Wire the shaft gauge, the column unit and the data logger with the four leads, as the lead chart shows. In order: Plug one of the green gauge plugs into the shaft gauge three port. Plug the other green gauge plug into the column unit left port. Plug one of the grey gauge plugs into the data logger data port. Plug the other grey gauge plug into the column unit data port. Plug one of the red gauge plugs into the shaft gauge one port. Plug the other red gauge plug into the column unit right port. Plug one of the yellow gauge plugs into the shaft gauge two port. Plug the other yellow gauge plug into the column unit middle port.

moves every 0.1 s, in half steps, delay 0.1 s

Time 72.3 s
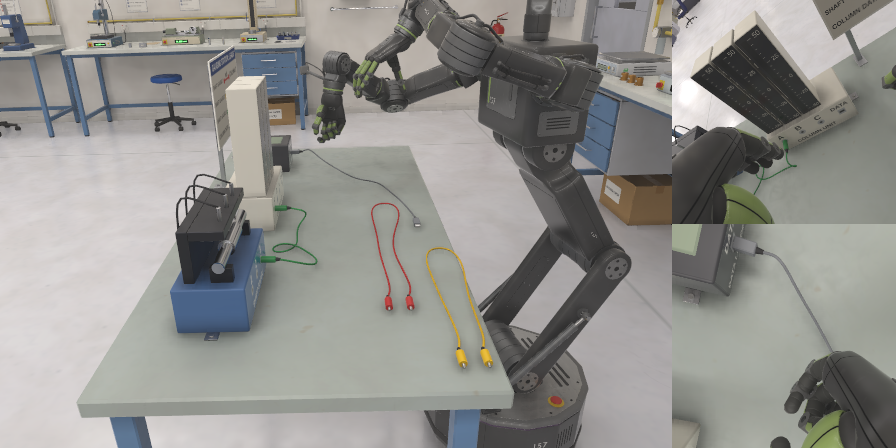C525 R476612629464568436520573565011t517529606i517566607m507543574r490540566l478539559e536592688 L520569587501600499598499520096t515512623i521394624m504394625r487393622l472396602e558536518

B513566516
B514568517
B514569517
B514570517
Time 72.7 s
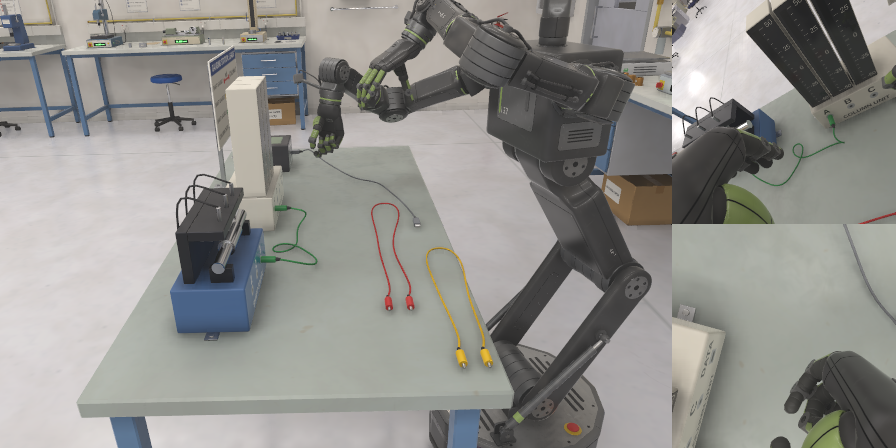C525 R475612592467568434517573566011t517529606i517566607m507543574r490540566l478539559e533592655 L521569553501600499597499525096t515512623i521394624m504394625r487393622l472396602e563536486

B514570517
B513570517
B513569517
B513567516
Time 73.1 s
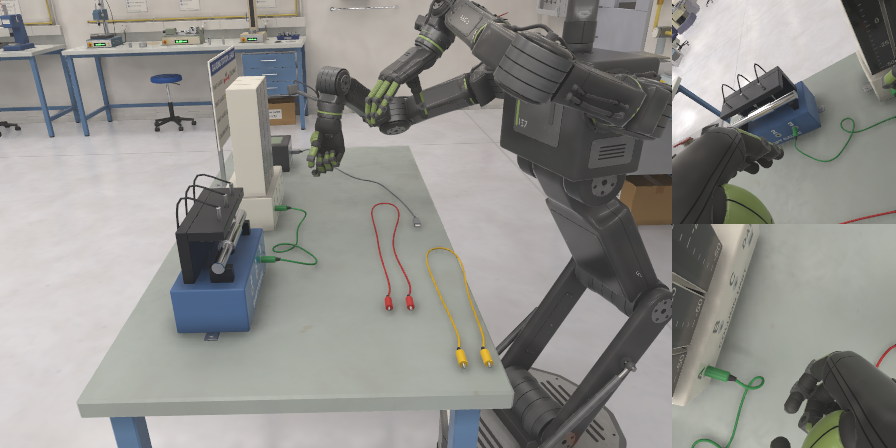C525 R477612553471568432514573567011t517529606i517566607m507543574r490540566l478539559e532592619 L525569516501600499595499530096t515512623i521394624m504394625r487393622l472396602e570536452

B513565516
B513563515
B512561515
B511557514
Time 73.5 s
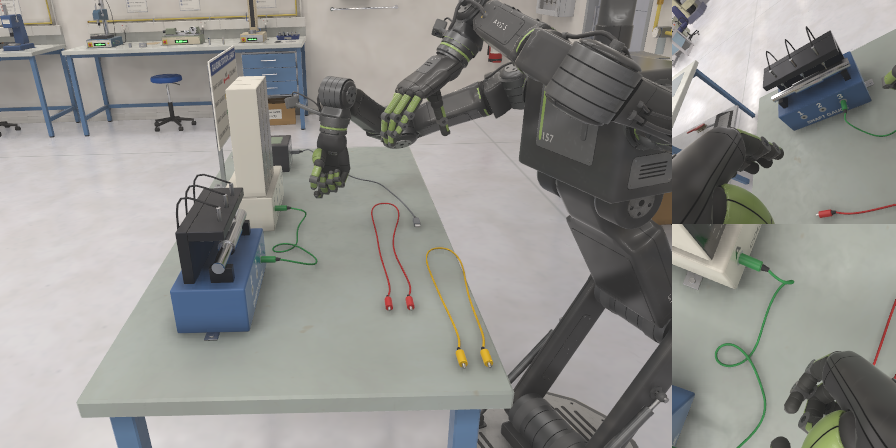C525 R481612516474568431510573568011t517529606i517566607m507543574r490540566l478539559e532592585 L530569482501600500594499535096t515512623i521394624m504394625r487393622l472396602e579536420

B511553513
B510549512
B509545511
B508539510
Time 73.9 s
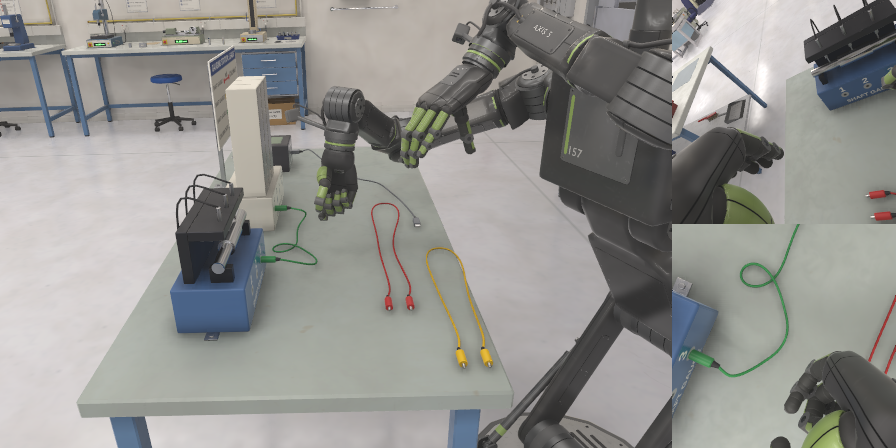C525 R485611486477568430507573568011t517529606i517566607m507543574r490540566l478539559e533592557 L536569454501600500592499539096t515512623i521394624m504394625r487393622l472396602e587536394

B507534508
B506529507
B505524505
B504518504
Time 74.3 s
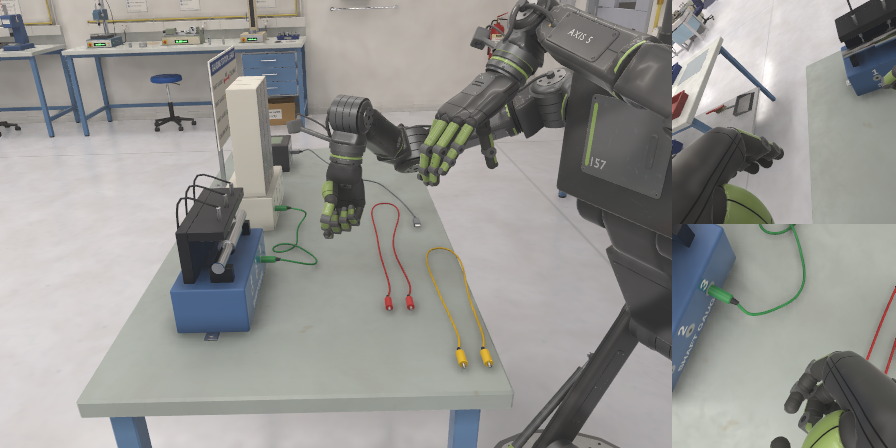C525 R488612467478568430506573568011t517529606i517566607m507543574r490540566l478539559e535592539 L540569436501600500591499541096t515512623i521394624m504394625r487393622l472396602e592536377

B502512503
B501506502
hold
hold
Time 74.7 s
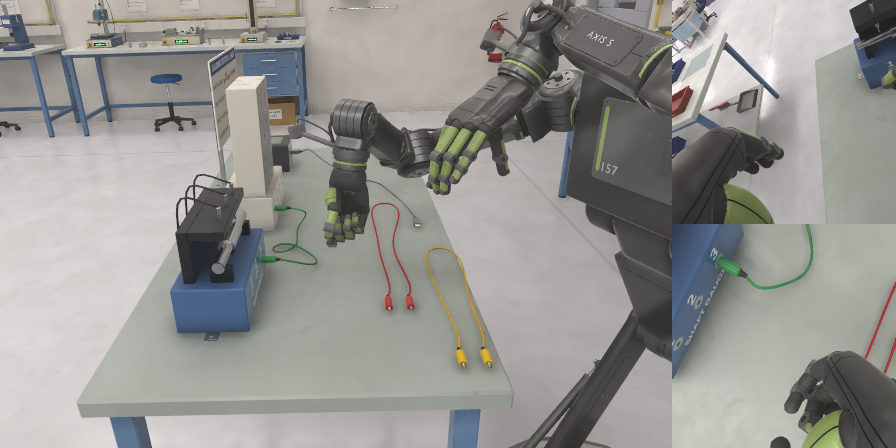C525 R490611459479568430505573569011t517529606i517566607m507543574r490540566l478539559e535592532 L542569429501600500591499542096t515512623i521394624m504394625r487393622l472396602e595536371

hold
hold
hold
Rt500498500i500501500
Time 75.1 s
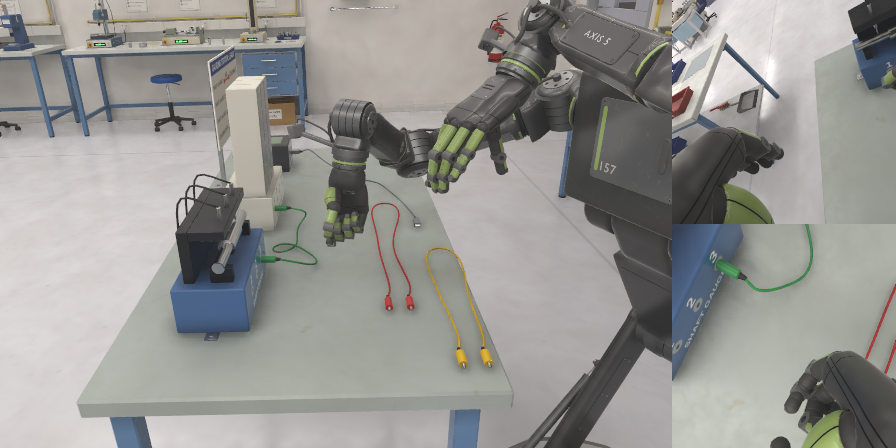C525 R489612461479568429505573568011t517529606i517566607m507543574r490540566l478539559e535592532 L541569430501600499591499542096t515512623i521394624m504394625r487393622l472396602e595536371

R504498501t500497500i500502500
R505498505500498502500
R505500507
R505500507500498502500
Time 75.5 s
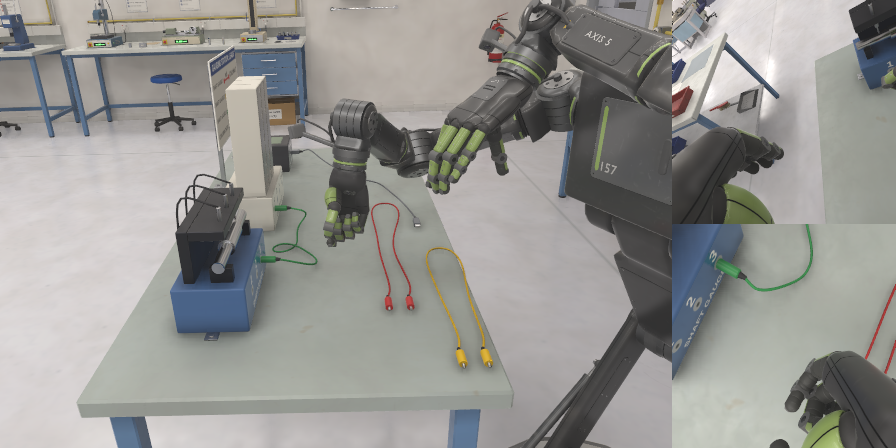C525 R490612461479568429504573568014t517526606i517568608m507543574r490540566l478539559e536592533 L542569430501600500591499542096t515512623i521394624m504394625r487393622l472396602e595536371

R505498505502498502500
R505498505502498502500
hold
hold
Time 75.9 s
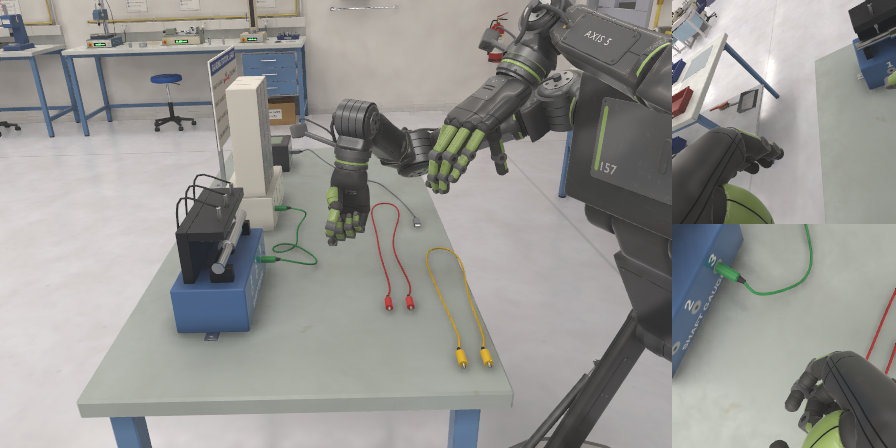C525 R490612462480568430502572569015t517526606i517568608m507543574r490540566l478539559e536592534 L542569430501600500591499542096t515512623i521394624m504394625r487393622l472396602e595536371

hold
R504496499500498500500
R506498497498496500500
R507500495496492499500
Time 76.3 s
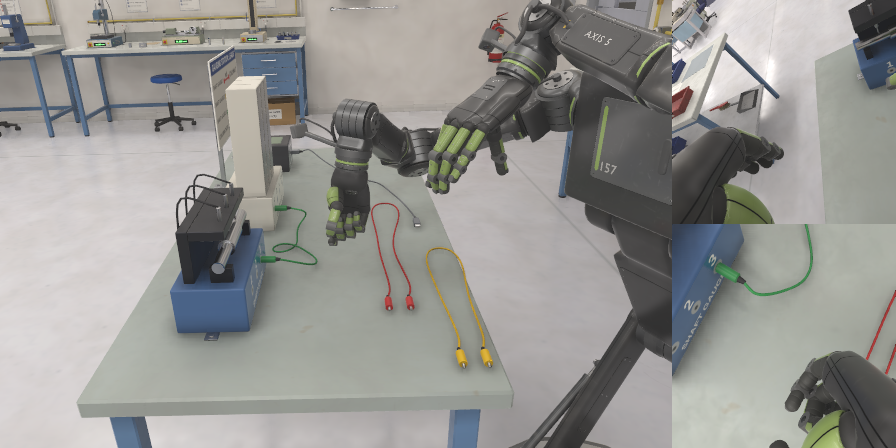C525 R490612462480568429502572569015t517526606i517568608m507543574r490540566l478539559e536592535 L542569430501600500591499542096t515512623i521394624m504394625r487393622l472396602e595536371

R511502494494488499500e506516497
R515502493492482499500e510524496
R517504491488476500500e514528498
R519506493486472500500e516532501
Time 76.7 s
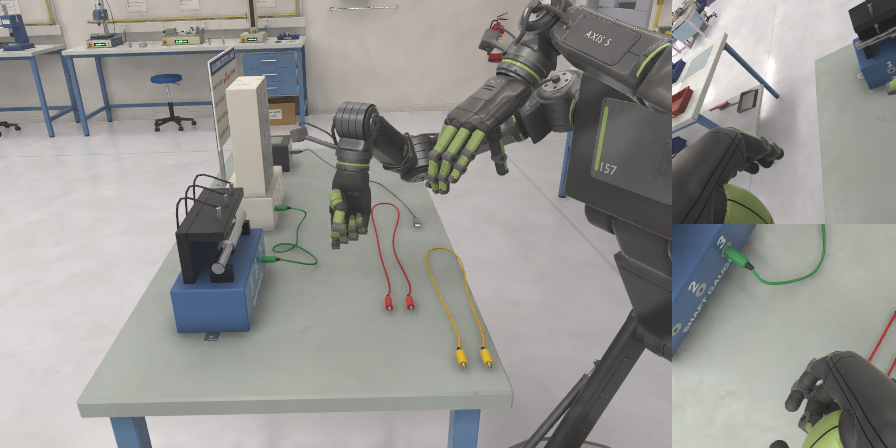C525 R493613461489564424495576565015t517526606i517568608m507543574r490540566l478539559e537595535 L542569430501600500591499542096t515512623i521394624m504394625r487393622l472396602e595536371

R522506496484468501500e520538501
R522506500480466503500e525542502
R521508505479464506500e531544505
R520510513477464508500e535548506
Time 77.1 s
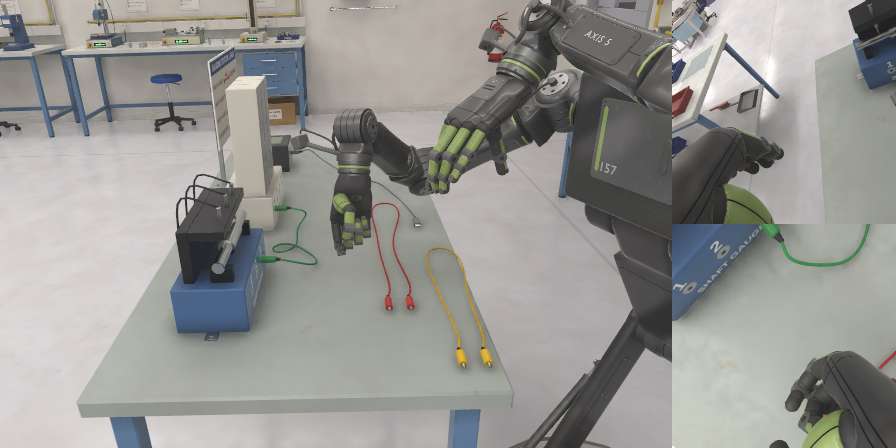C525 R497614460508553416480584551015t517526606i517568608m507543574r490540566l478539559e542603536 L542569430501600500591499542096t515512623i521394624m504394625r487393622l472396602e595536371

R520510521474464512500e542550509
R519512531472466517500e549552512
R517514544473468523500e553550514
R517518556476470526500e557550517
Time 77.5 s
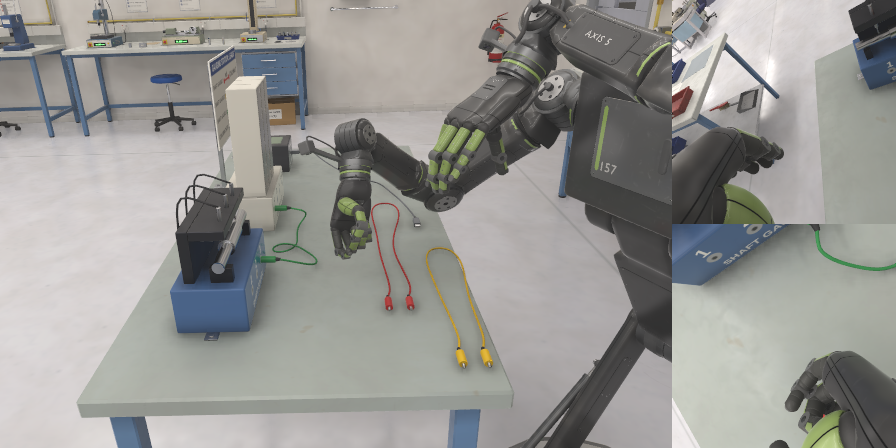C525 R502616466526538411460588526015t517526606i517568608m507543574r490540566l478539559e551614538 L542569430501600500591499542096t515512623i521394624m504394625r487393622l472396602e595536371

R517522566477474530500e564548518
R517526578480478536500e568544521
R521530590486480539500e573538523
R524534599490484540500e577534524
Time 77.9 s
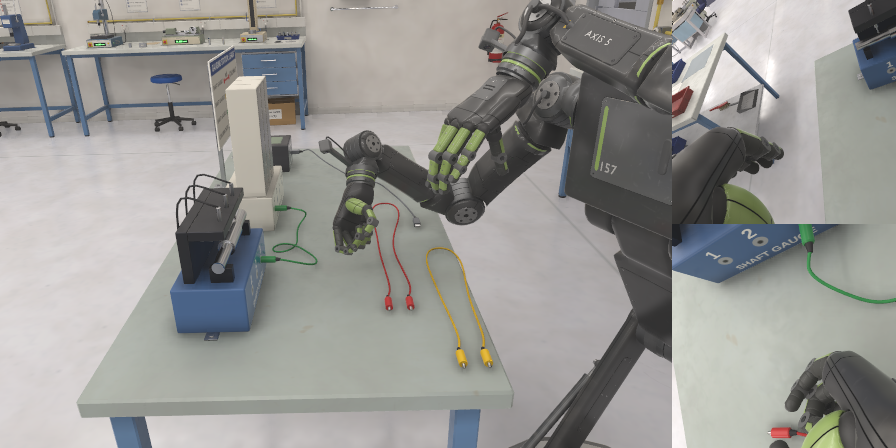C525 R505622482534532412437578503015t517526606i517568608m507543574r490540566l478539559e566625542 L542569430501600500591499542096t515512623i521394624m504394625r487393622l472396602e595536371

R528536607495488543500e579528526
R533538614501492544500e581524527
R538534617509494543500e581516527
R542534621515494542500e579510526
